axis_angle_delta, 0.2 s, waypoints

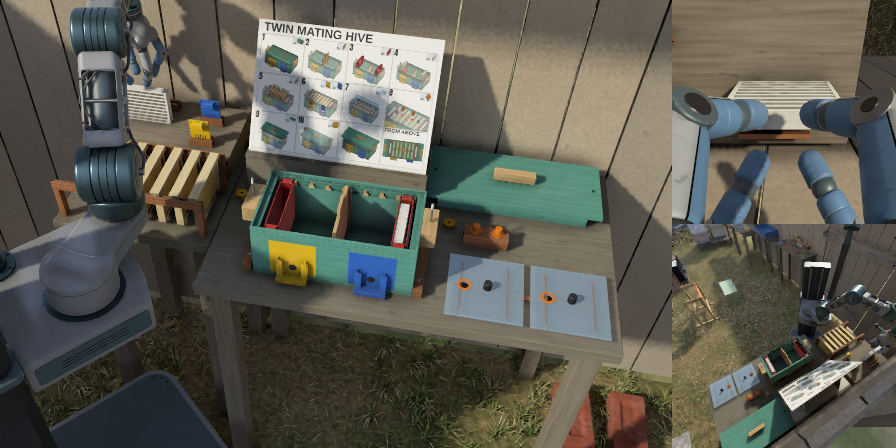R 448 465 194, 0 0 -100, 8 100 0, 40, tips 0 -30 157, 30 0 158, 0 30 158, -30 0 157. Base. Camera -160 -1023 1223, 45 54 -70, 78 -62 2

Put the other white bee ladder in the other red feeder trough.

position: 0.0 0.0 -0.4; rotation: 0.77 -0.05 -0.63 0.1; gripper: 4.0; thumb: 0.0 0.0 0.0; index: 0.0 0.0 0.0; middle: 0.0 0.0 0.0; ring: 0.0 0.0 0.0
